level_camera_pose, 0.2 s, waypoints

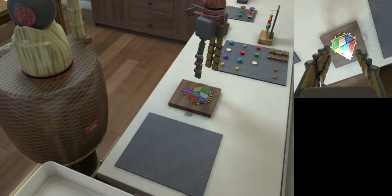R 188 501 751, 1 100 0, -71 1 -71, 63. Camera 640, 0 64 77, 100 0 0
R547625438501600500429501429063

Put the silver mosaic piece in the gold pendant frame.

R547623438501600500429500429090
